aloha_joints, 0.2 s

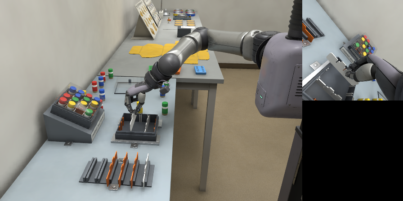R joints 85 50 87 121 -137 -75 80, 503 -74 89, 9 1 -100, 100 -1 9, 0, tips 13 34 105, 20 44 105, 6 44 105, -9 35 48. Torso joints 722. Base. Camera 367 752 533, 9 -90 -43, -100 -9 0
[1.490, 0.869, 1.527, 2.120, -2.396, -1.316, 1.388, 0.00, 0.013, 0.034, 0.105, 0.020, 0.044, 0.105, 0.006, 0.044, 0.105, -0.009, 0.035, 0.048, 0.722, 0.000, 0.000, 0.000]

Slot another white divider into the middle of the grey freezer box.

[1.476, 0.978, 1.504, 2.173, -2.417, -1.265, 1.361, 0.00, 0.014, 0.043, 0.101, 0.019, 0.041, 0.104, 0.004, 0.039, 0.103, -0.009, 0.036, 0.047, 0.720, 0.000, 0.000, 0.000]
